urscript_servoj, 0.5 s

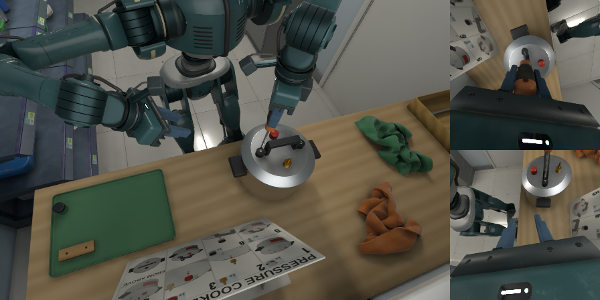R joints 112 82 -97 113 -43 79 -58, 366 -249 1128, -2 70 -71, 100 1 -1, 39. L joints 130 -2 -117 70 -42 83 103, 457 -51 1148, 0 0 -100, -70 72 0, 33. Torso joints 409. Base. Camera 677 -347 1552, -41 31 -86, 51 86 7
servoj([1.9584, 1.4228, -1.6879, 1.9660, -0.7493, 1.3777, -1.0115]) # right
rq_move(164) # right
servoj([2.2720, -0.0382, -2.0344, 1.2153, -0.7396, 1.4563, 1.7999]) # left
rq_move(179) # left
set_torso([0.409])
set_base([0.000, 0.000, 0.0000])

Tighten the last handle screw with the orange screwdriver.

servoj([2.2644, -0.0360, -2.0388, 1.2260, -0.7466, 1.4434, 1.8052]) # left
rq_move(254) # left
